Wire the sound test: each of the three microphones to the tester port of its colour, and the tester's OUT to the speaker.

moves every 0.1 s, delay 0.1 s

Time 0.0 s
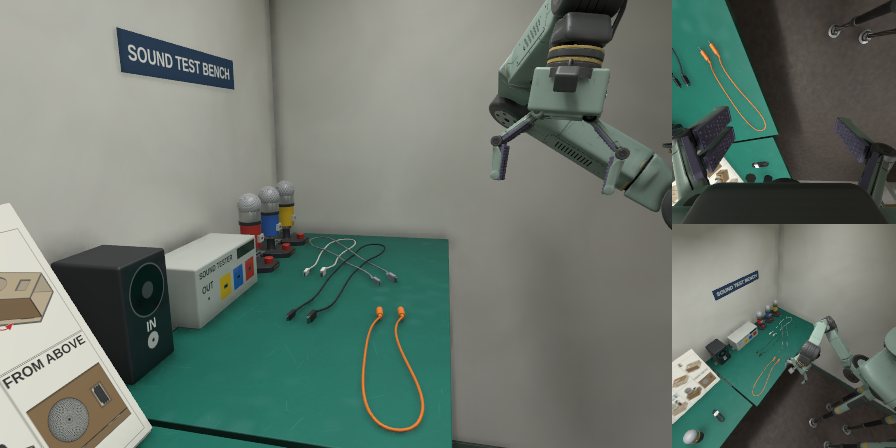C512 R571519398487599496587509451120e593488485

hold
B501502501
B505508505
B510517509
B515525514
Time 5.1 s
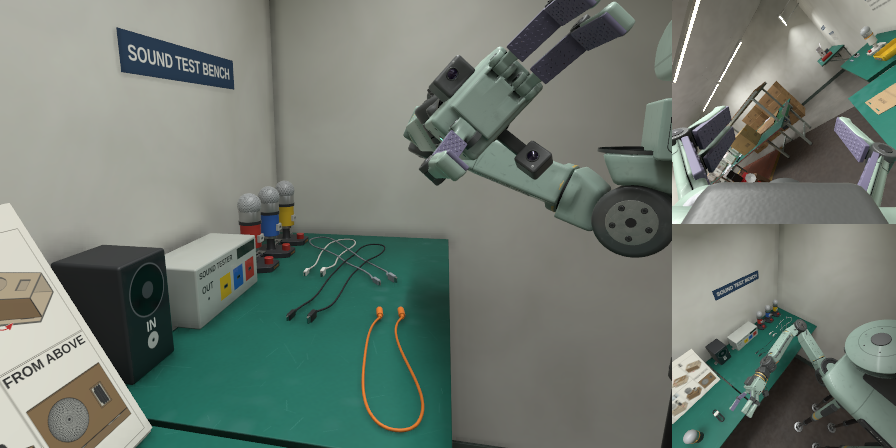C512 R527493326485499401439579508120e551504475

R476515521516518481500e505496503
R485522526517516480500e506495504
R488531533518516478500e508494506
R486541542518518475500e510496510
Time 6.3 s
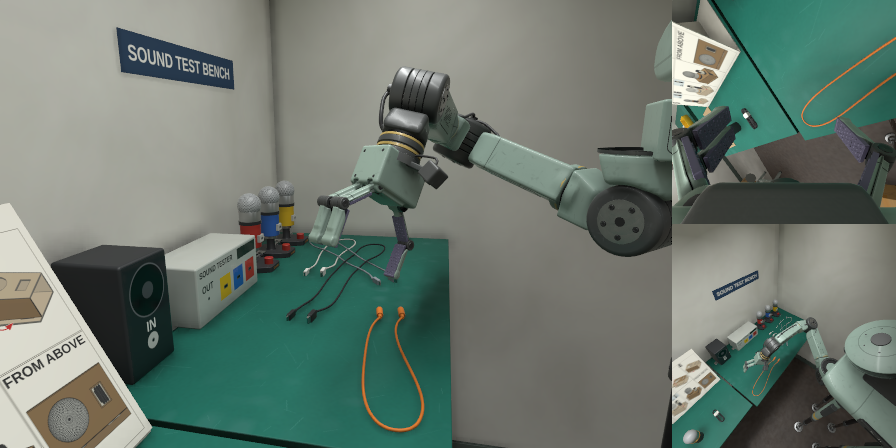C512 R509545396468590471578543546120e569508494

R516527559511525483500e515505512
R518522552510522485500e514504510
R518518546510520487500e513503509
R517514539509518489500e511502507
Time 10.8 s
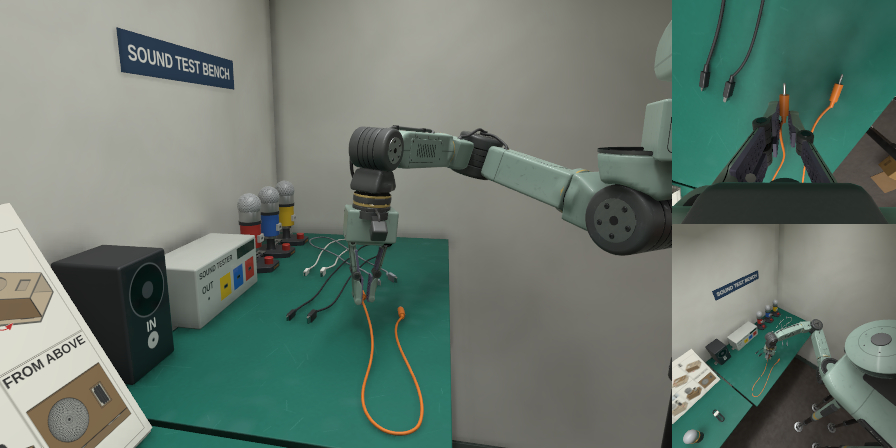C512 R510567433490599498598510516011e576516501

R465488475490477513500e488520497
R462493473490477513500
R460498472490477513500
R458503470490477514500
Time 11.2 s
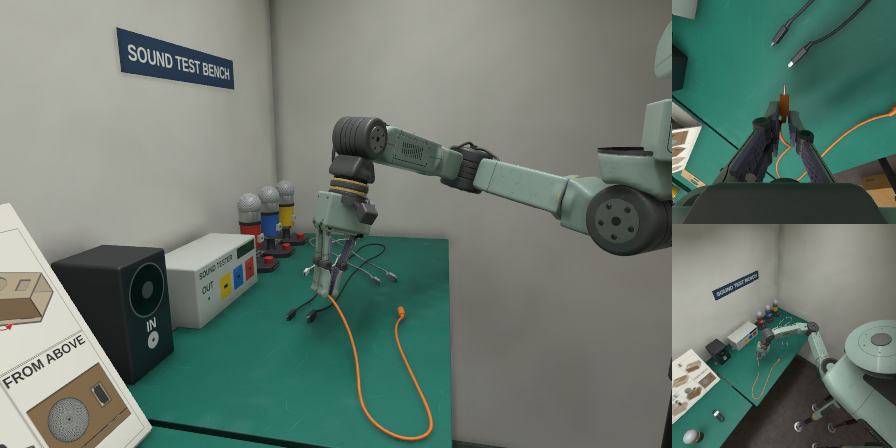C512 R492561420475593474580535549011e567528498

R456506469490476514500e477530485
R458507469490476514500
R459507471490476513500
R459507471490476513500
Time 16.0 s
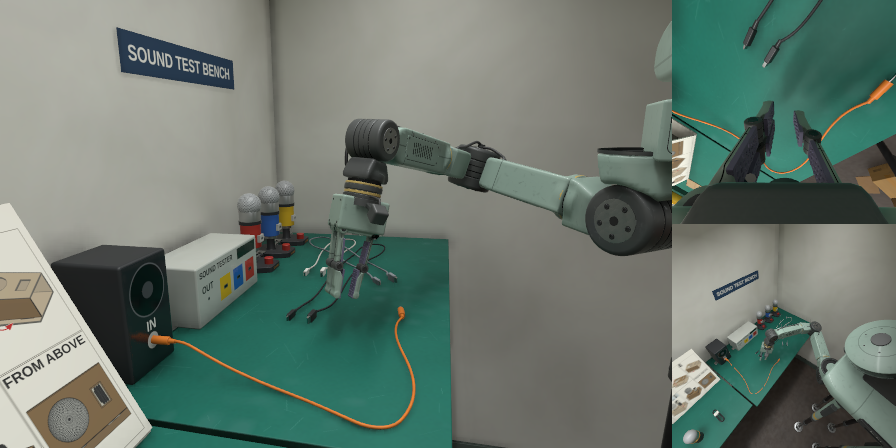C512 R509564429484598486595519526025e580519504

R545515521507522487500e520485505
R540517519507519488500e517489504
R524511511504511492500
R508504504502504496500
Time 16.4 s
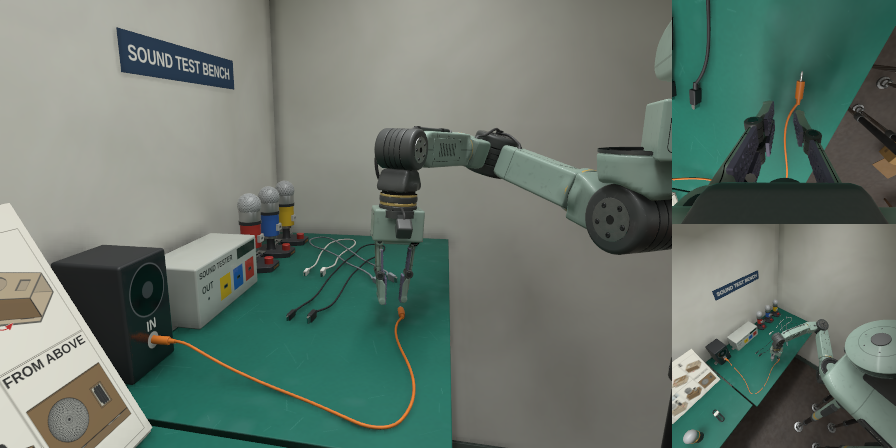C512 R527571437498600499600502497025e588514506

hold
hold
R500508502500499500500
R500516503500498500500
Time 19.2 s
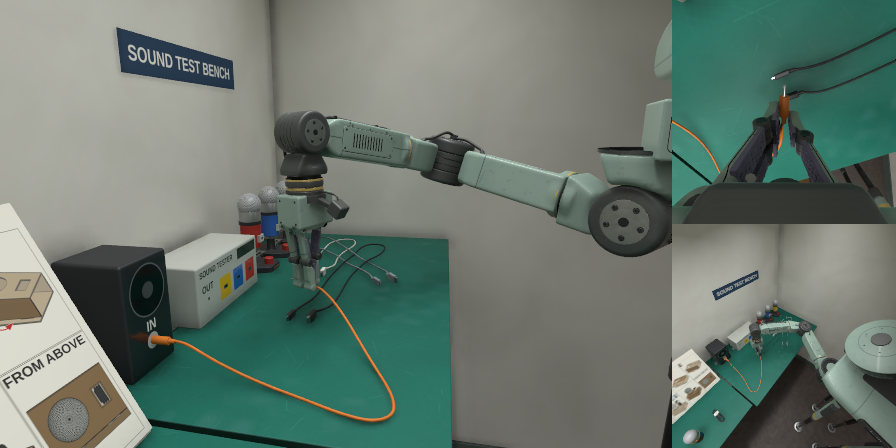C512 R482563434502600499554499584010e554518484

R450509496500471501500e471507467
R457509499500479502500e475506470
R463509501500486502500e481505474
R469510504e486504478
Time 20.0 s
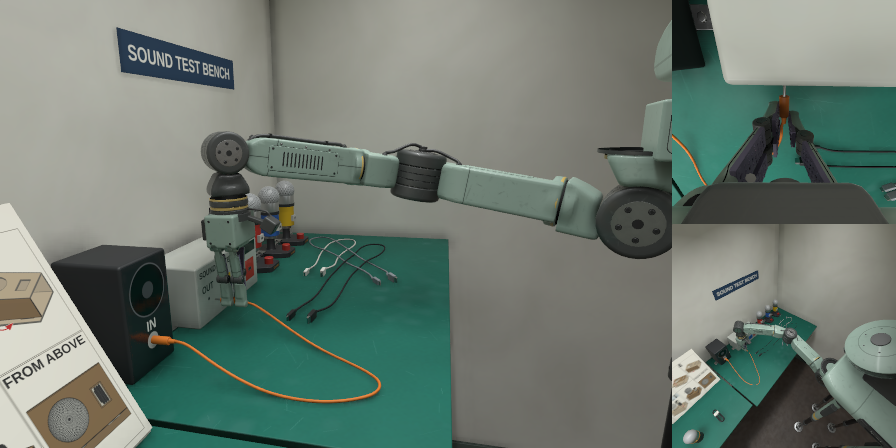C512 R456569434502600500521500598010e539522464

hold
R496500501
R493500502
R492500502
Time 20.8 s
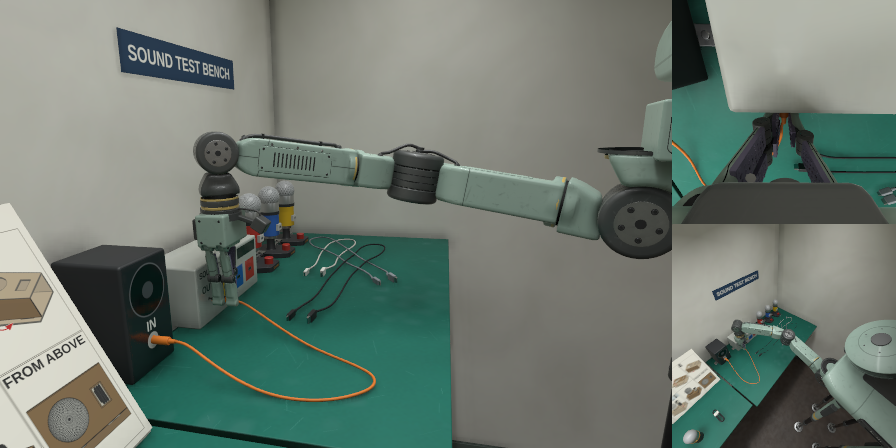C512 R451569435502600500521500598010e537522460

R488500503
R490500503
R492500502
R497500501
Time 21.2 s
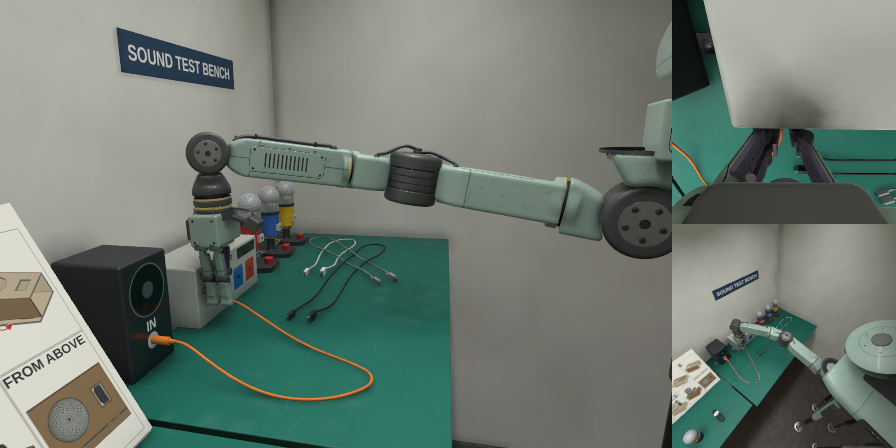C512 R449569435504600499521500598011e534522454

R502500500500500503500
R503499500
hold
hold
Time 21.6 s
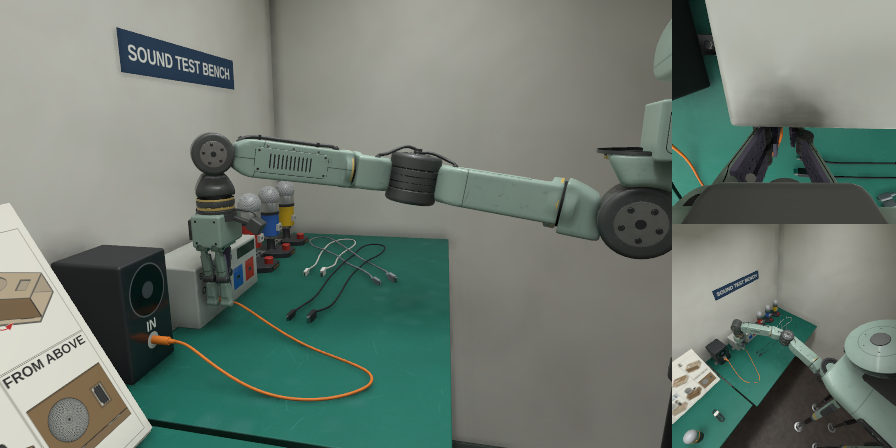C512 R449570436501600499521500598010e536522458

R502498500500500499514
hold
R501498500
R500498500
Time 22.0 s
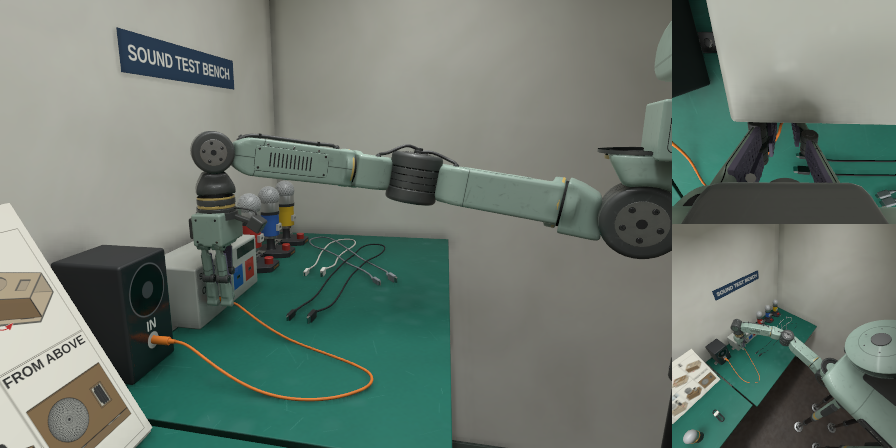C512 R450569436501600499521500598025e536522458

R502495499
R506490498500499500500
R514483497500491500500e509489514
R523478497500481500500
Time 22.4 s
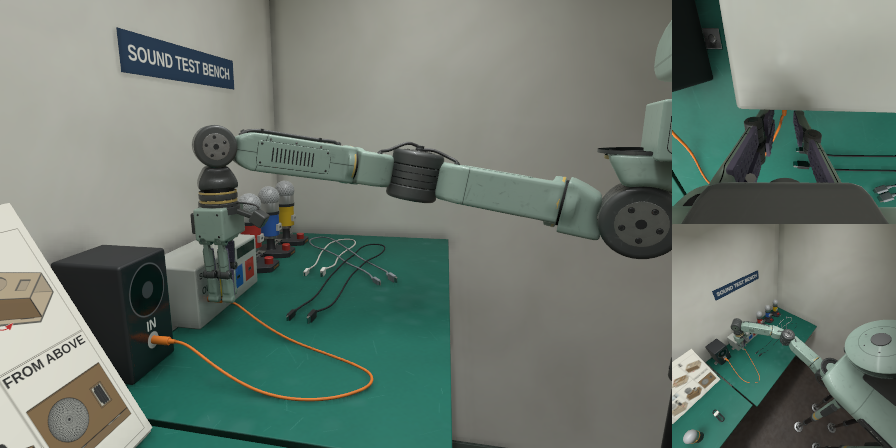C512 R453565435501600500515500599025e537519461

R529481500500475500500
R533487506499470500500
R539495517499469500500e526499540
R544501525500469500500e534502545
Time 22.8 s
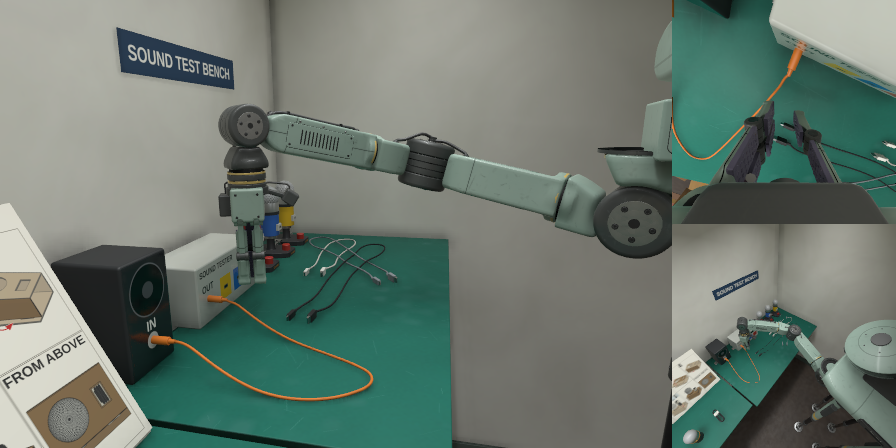C512 R465559436500600500479500598025e543517471

R545504529500468500500e538498543
R543507529499468499500e539495537
R543508529500469499500e540500534
R542510529500469499500e539508531
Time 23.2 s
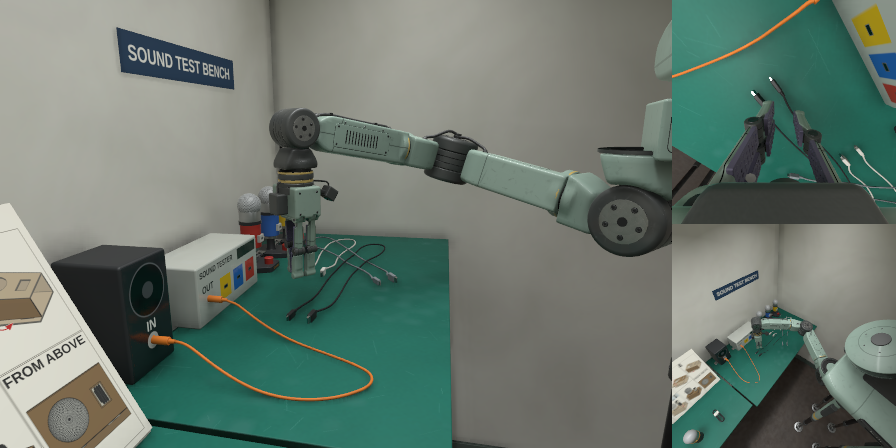C512 R486561450499600501432499573025e564517493

R541511529499468499500e538514528
R539512528499468499500e539514525
R538514527500468499500e540512522
R534514524500471499500e540500517
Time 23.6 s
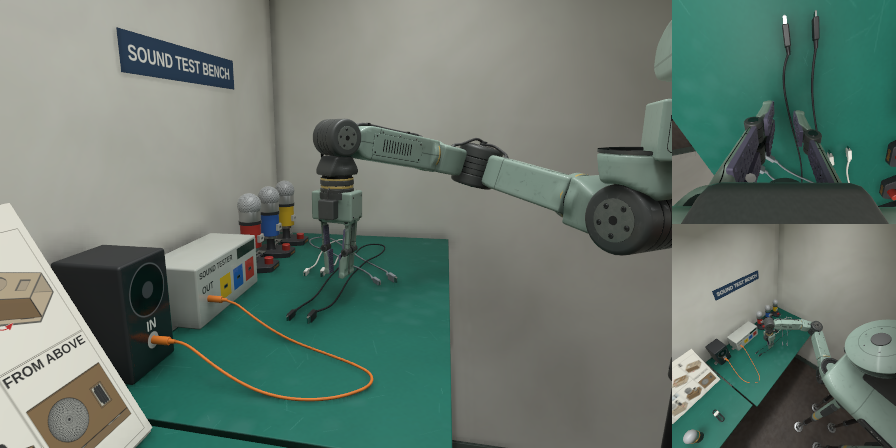C512 R504566463499600500406499533025e582522505

R522510515500482499500e526494509
R507502505
R500500500
R500500500500500500500
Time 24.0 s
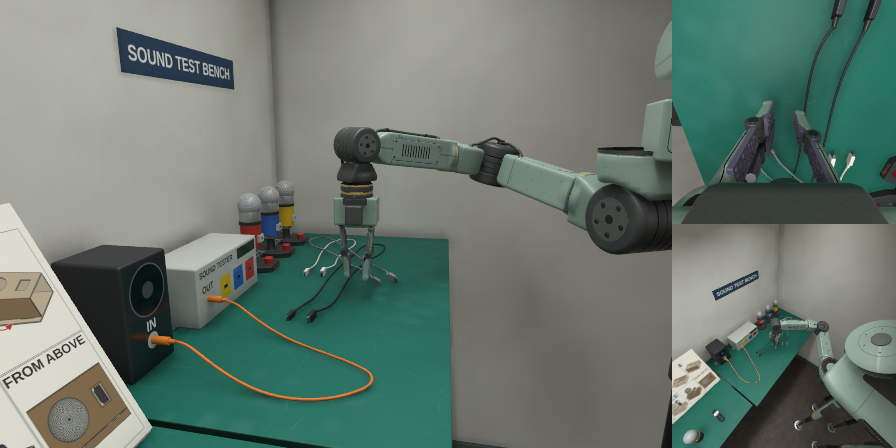C512 R509569466500600500402500518025e589521507

R500500500
B501499500
B507496500
B520490500
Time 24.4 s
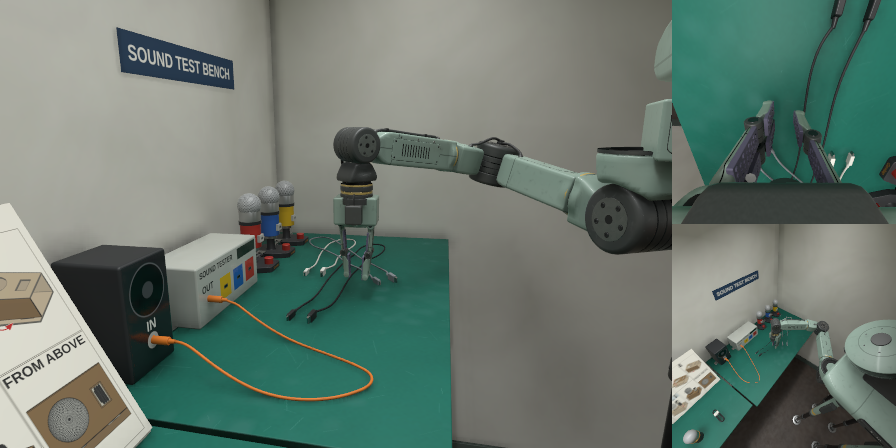C512 R509568467500600500402500518025e588521509

B534484500
B544479500
B549477500
B549477500
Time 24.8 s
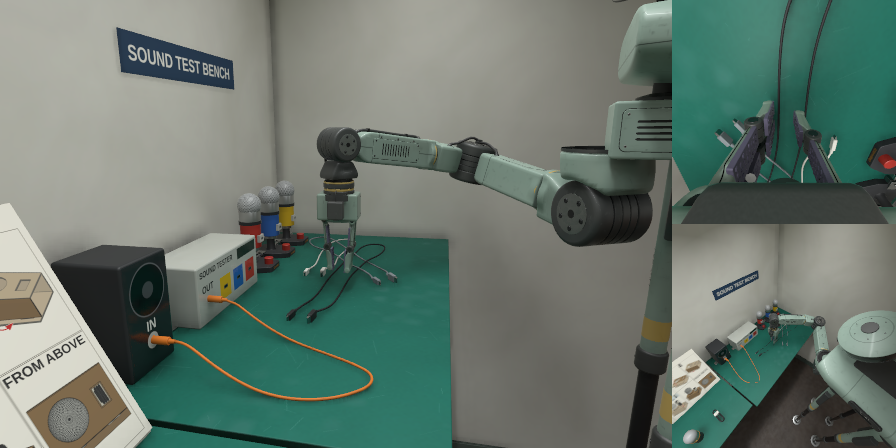C512 R497569483500600500402500518025e577521524

B546478500
B537482500
B525488500
B512495500
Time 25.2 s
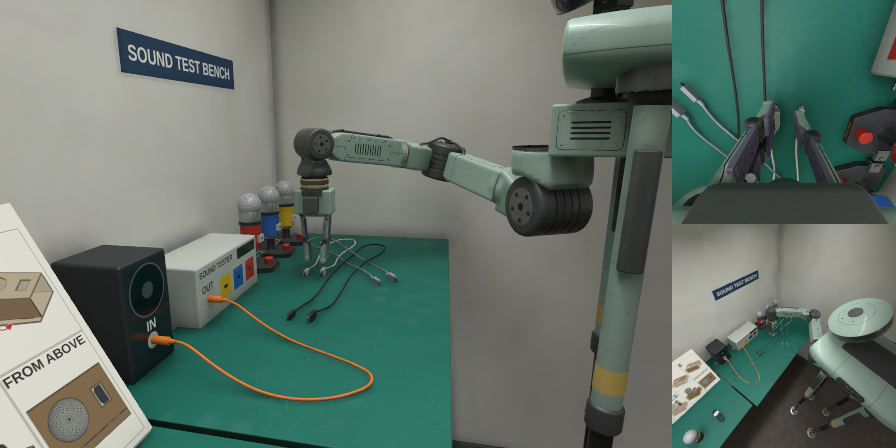C512 R485569498500600500402500518025e565521539

hold
hold
hold
hold
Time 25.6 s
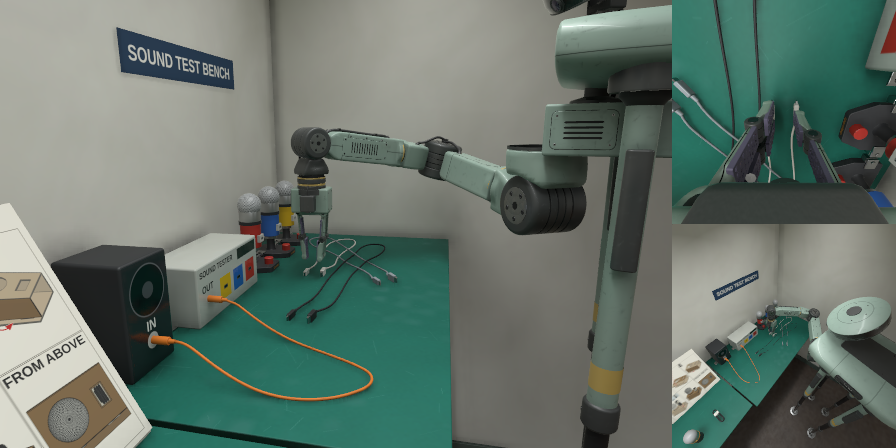C512 R485569498500600500402500518025e565521539

hold
hold
R490501501
R482502502
R487502502
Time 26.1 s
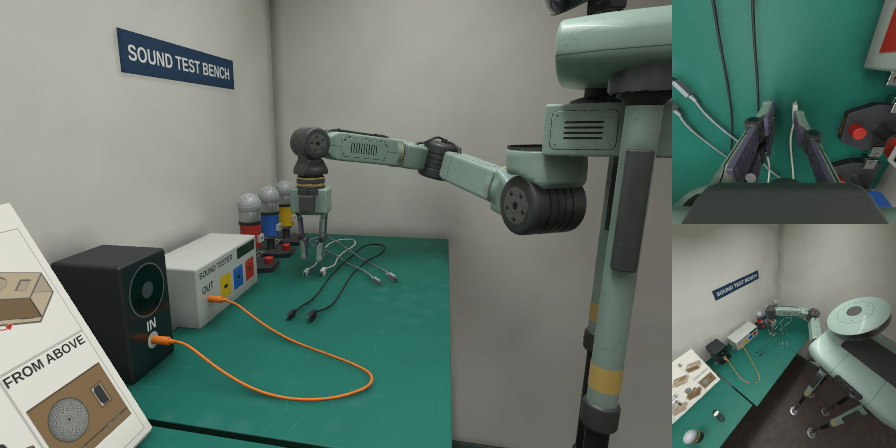C512 R483569499500600500402500518025e563521539

hold
hold
hold
R499509508
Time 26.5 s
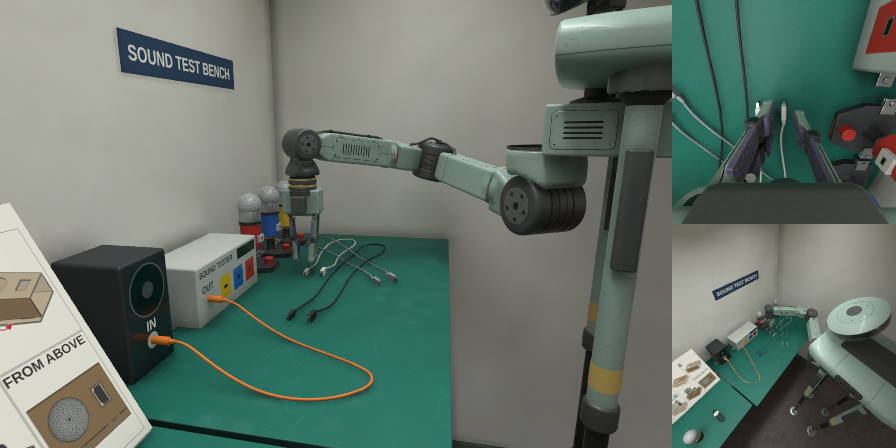C512 R480569499500600500402500518025e561521538

R498517514
R499518510
R500515503e501505501
R500512500e499504500
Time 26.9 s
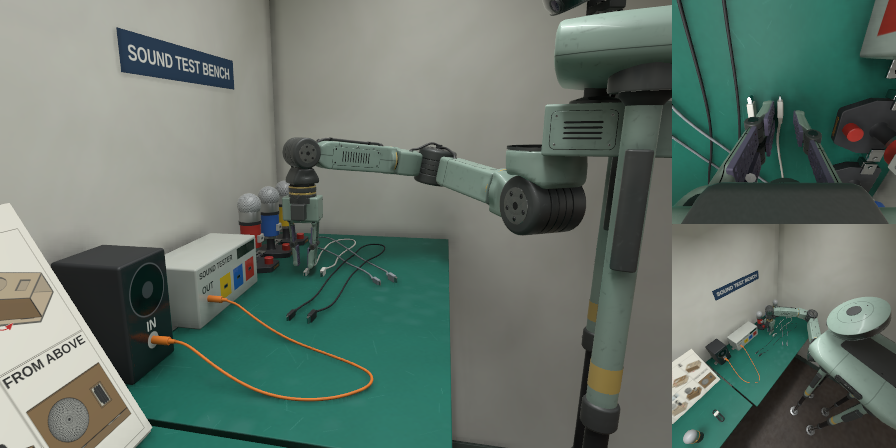C512 R480576503500600500402500518025e562525539

R499509500e499504500
R495505501e497501499
R490501502
R487499502
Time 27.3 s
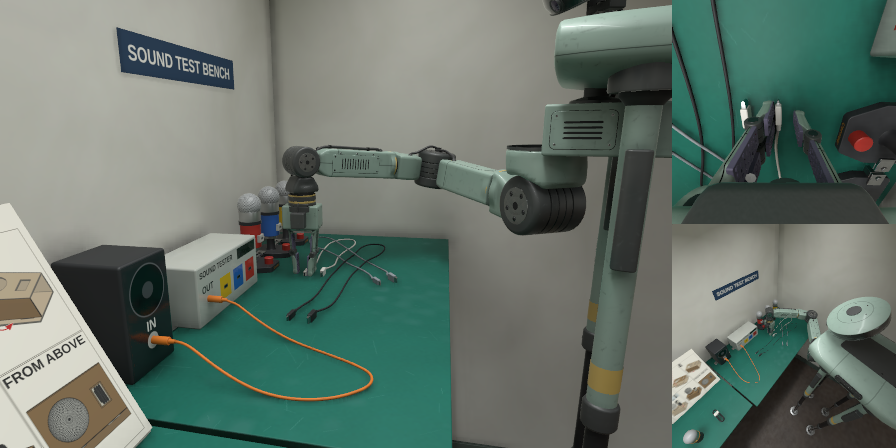C512 R479579503500600500402500518025e562526539

R488498502
R494490501
R501482500500500501500
R509483502501500508500
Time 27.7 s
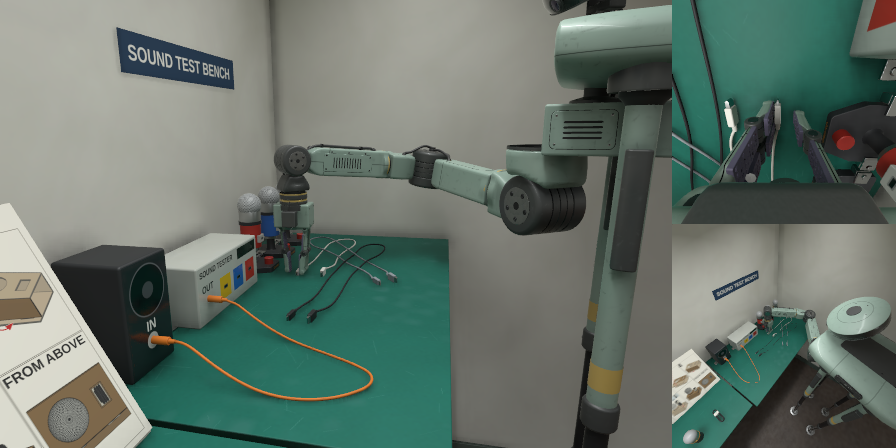C512 R474576504500600500402500518025e558524537

R514488504503500513500e536498513
R511493503502500510500e525498508
Re510499503
hold
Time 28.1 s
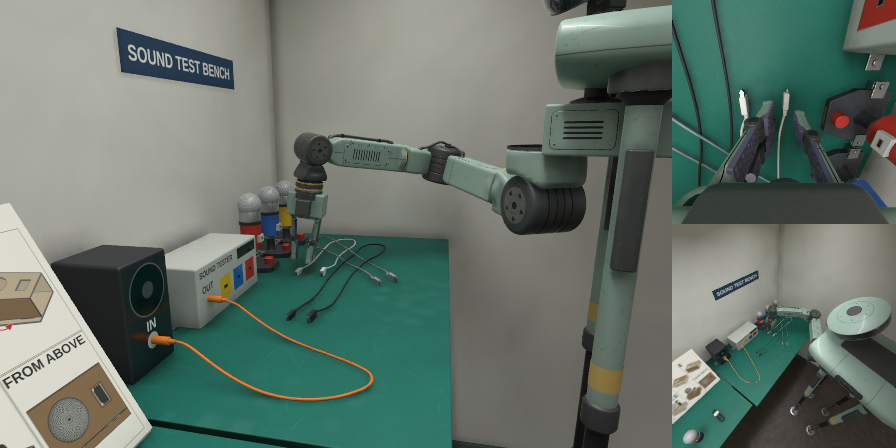C512 R479571505486599503403486518025e568524541

hold
R511509498500503500490
R519518497500506500500
R512518498500505500500
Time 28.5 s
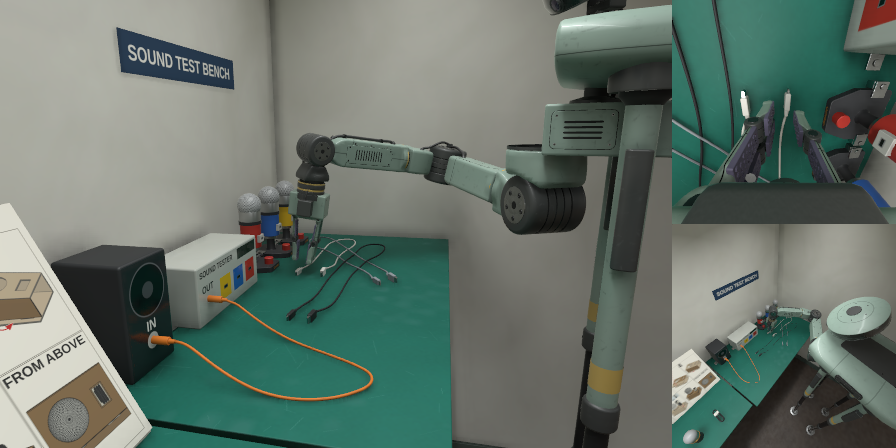C512 R482574504486599503403486521021e572526542

R501514500500502501500
R494507501501501505500
R492501502503501510500e509502502
R491500502503501512500e513502503
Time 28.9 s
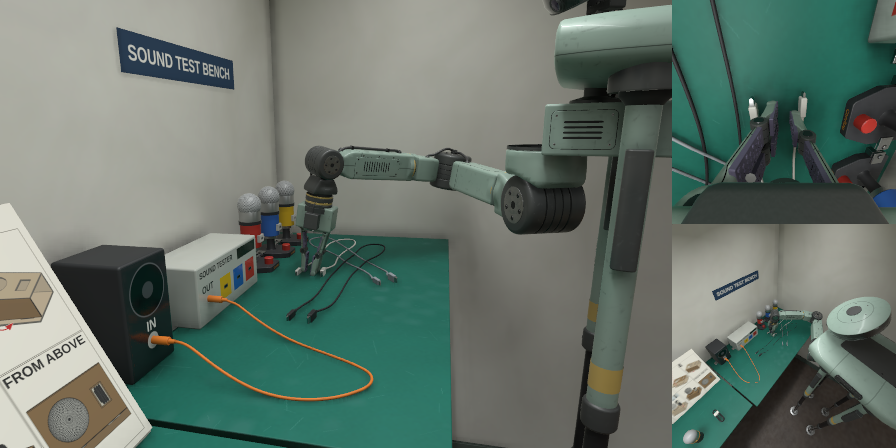C512 R482579505481598505405480524015e574528543

R491499503503502513500
R490500503503502512500
R490500503503502510500
R489500503502502506500
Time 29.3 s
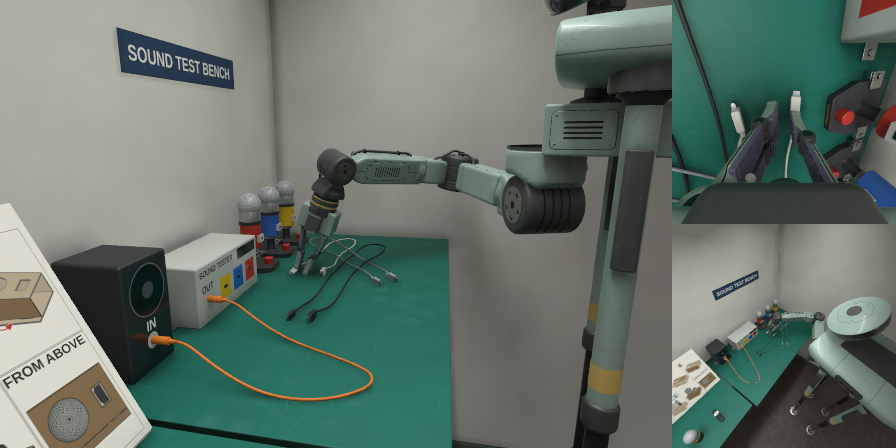C512 R478578506464593510411463525015e579530544

R489501502500502501500
R492502502498501493500
R494502502496500486500
R494502502494500483500
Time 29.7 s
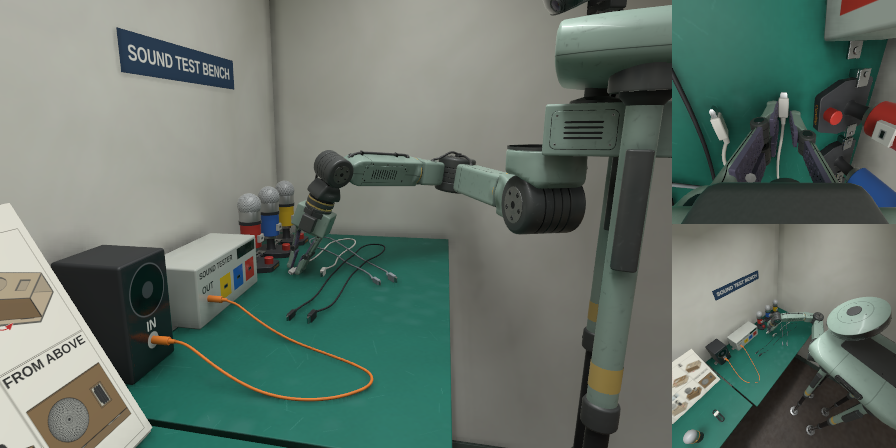C512 R475578506465593511411464527015e575530543

R495503502494500483500
R496503502495500483500e470491489
R497503501496500485500
R498502501497500491500
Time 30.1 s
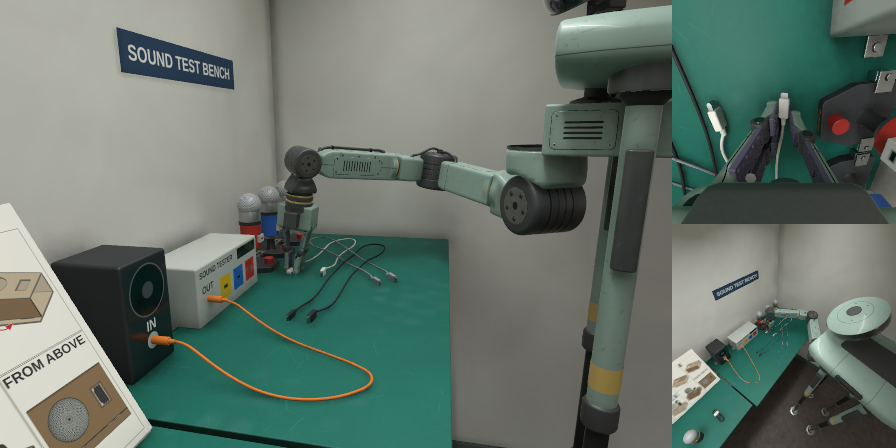C512 R472579507491600503405491529015e562527539

hold
hold
hold
hold
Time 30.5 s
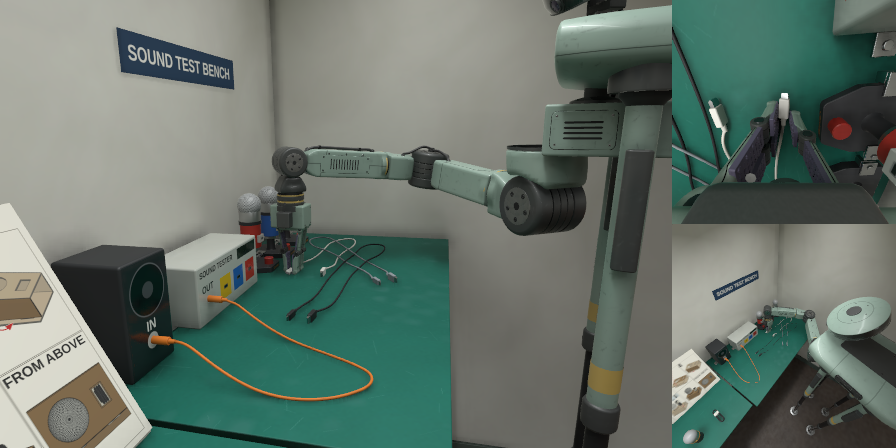C512 R472579507499600500404499530014e557526537

R501501500500499500486
hold
R502501499500500500500
R502499499
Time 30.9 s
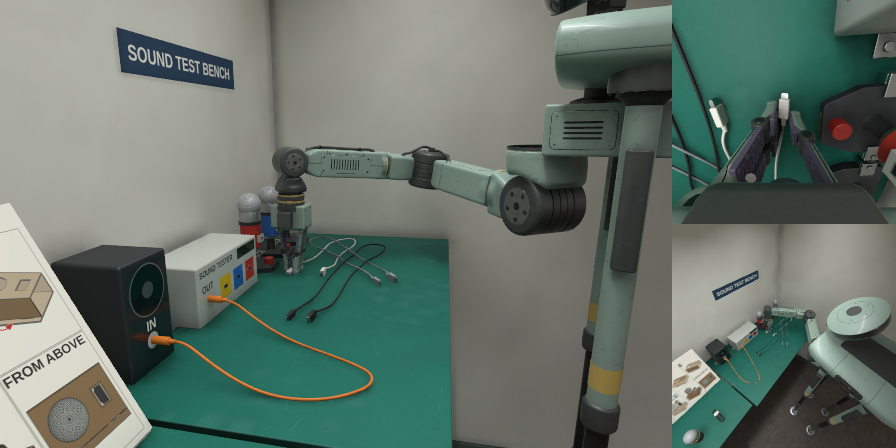C512 R472579507499600500404499529013e558526537

R504491499
R505483500500502500500
R506481500499509500500
R506484499498518499500
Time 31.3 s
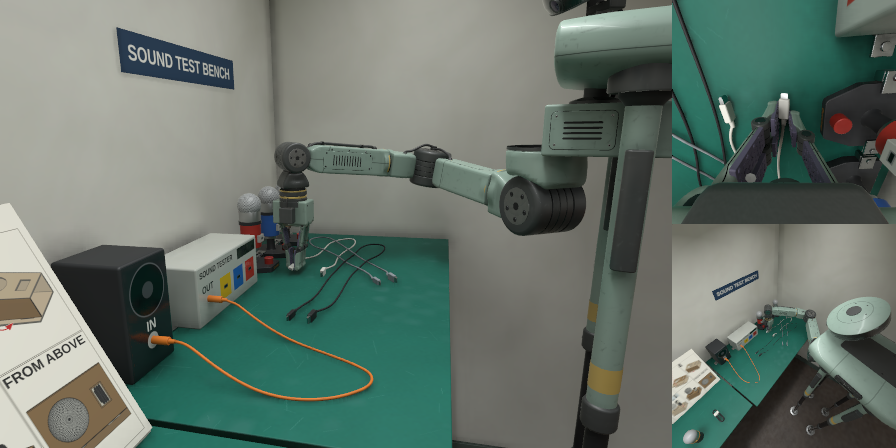C512 R474574507499600500405499532012e560524538

R505487499498525498500e504489500
R505488500497529498500e504489500
R504489501497530498500e503493500
R503488502497531498500e503493500
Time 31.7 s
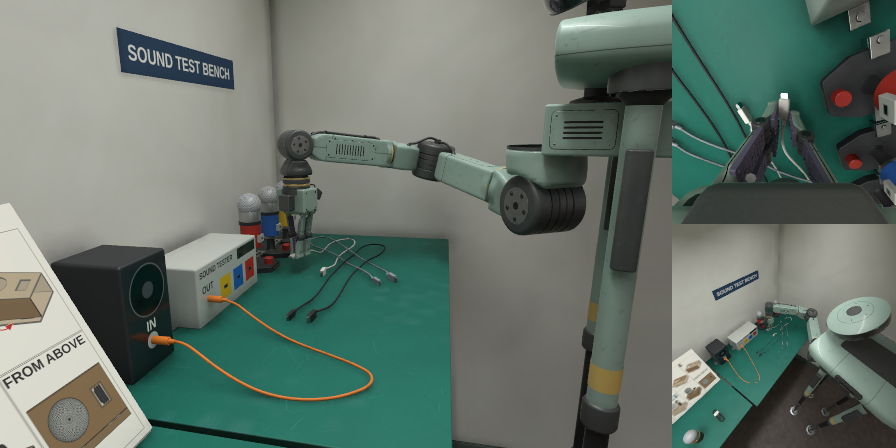C512 R476569507500600496424503565012e561520538

R501488502497532498500e504492500
R500488502496532498500e504492500
R498489502497530498500e502492499
R495489503497531498500e502493499
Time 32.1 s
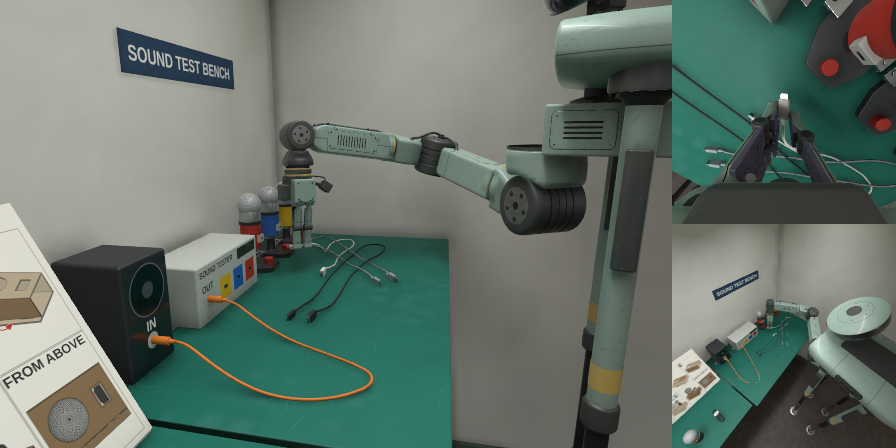C512 R477564508501600492458508590012e562518538

R494491503497531498500e499493498
R493494503497530498500e499494498
R489496504498525499500e496495497
R484498506499516500500
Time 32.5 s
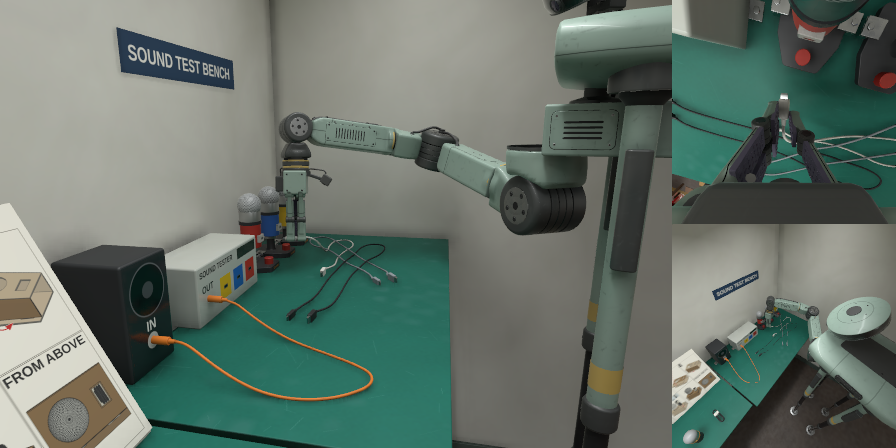C512 R474560509498599487509513599012e561514537

R478503506499508500500
R476507506
R485506504
hold
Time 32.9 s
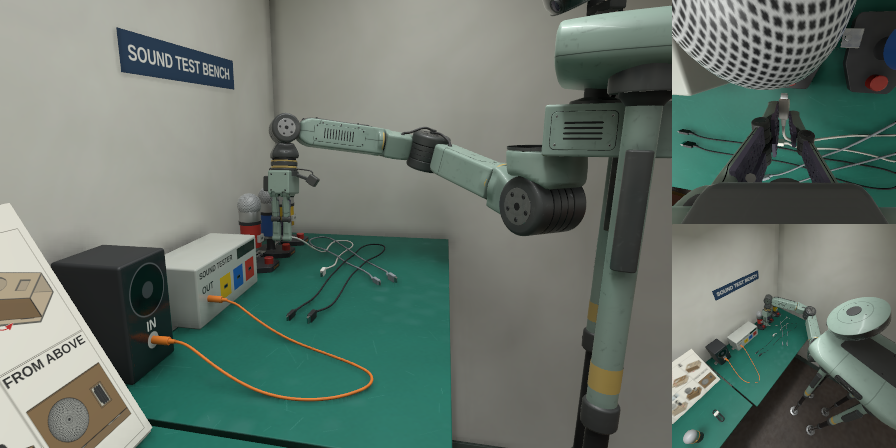C512 R465561512498599486519515597012e554516534

R500499500
hold
hold
R498499500505501497500
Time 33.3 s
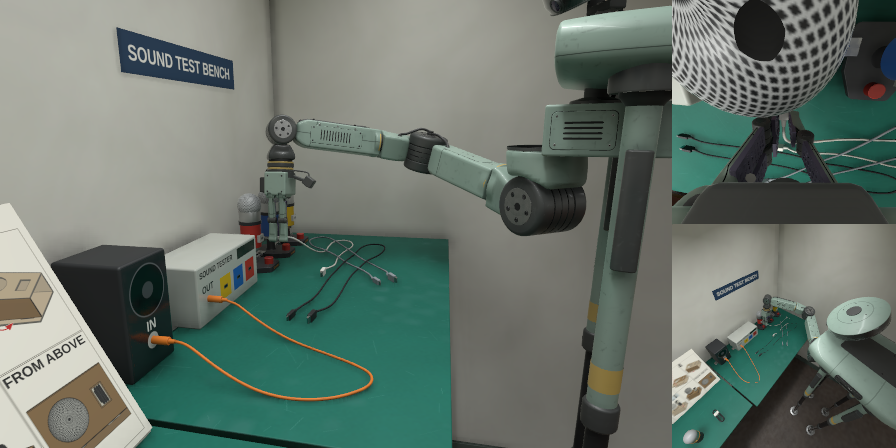C512 R464561512497599486519514597011e555516534

R496499500510501495500
R495499499512501495500e484484487
R495499500512501495500e486486487
R495499501e488491490
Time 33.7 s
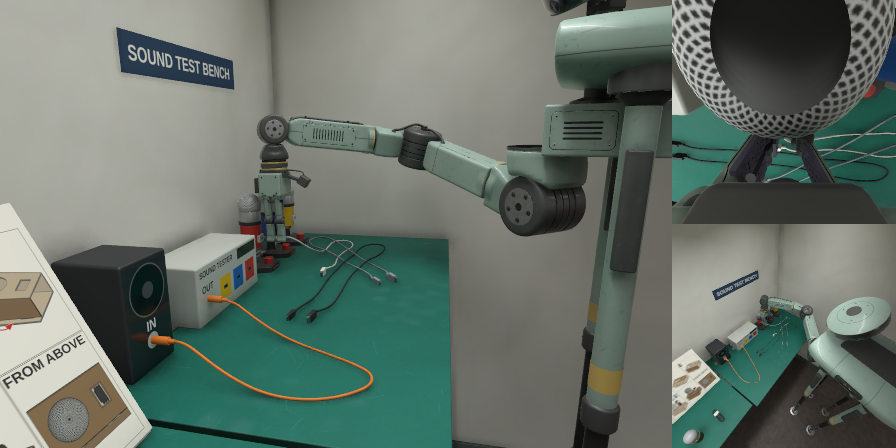C512 R463561512503600498521502598011e550511530

R494500501502500499500e493499495
R495500501e495501497
R494501501
R491501502
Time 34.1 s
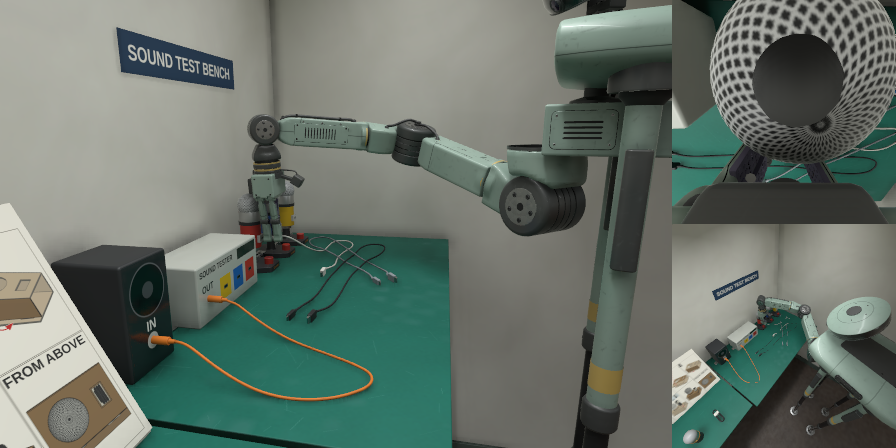C512 R461561512506600504521495598011e545510527

R488501503
R487501503
hold
R494501501
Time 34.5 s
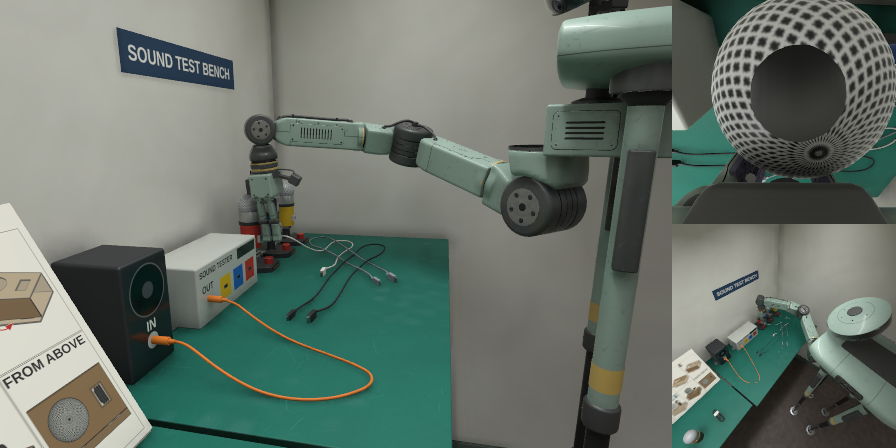C512 R460561512508600503521495598012e543510526

R499500500
R500500500501500503500
hold
hold
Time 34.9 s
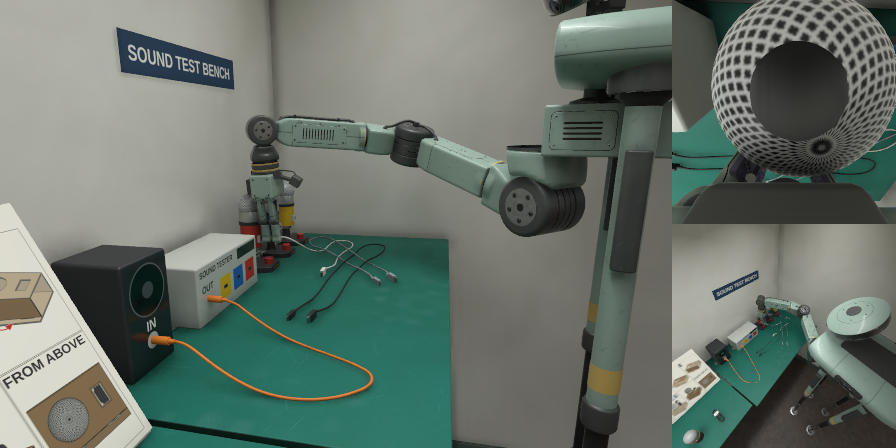C512 R460561512505600505521494598011e545510527

R501502500497500504500
R503505500495499507500
R503504500496499505500
R500500500498500502500
